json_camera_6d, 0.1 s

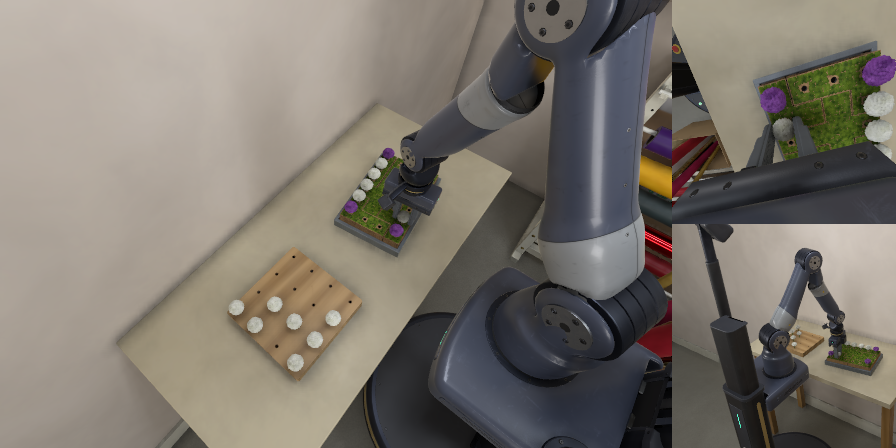R 159 -19 826, 0 52 86, -86 -44 27, 28. Base. Camera 770, -1 -52 -86
{"arm": {"position": [0.159, -0.019, 0.826], "rotation": [-0.517, 0.732, -0.444, -0.856, -0.442, 0.268], "gripper": 0.028}, "base": [0.000, 0.000, 0.000]}

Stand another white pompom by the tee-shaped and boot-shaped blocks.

{"arm": {"position": [0.159, -0.018, 0.828], "rotation": [-0.517, 0.737, -0.436, -0.856, -0.442, 0.267], "gripper": 0.043}, "base": [0.000, 0.000, 0.000]}
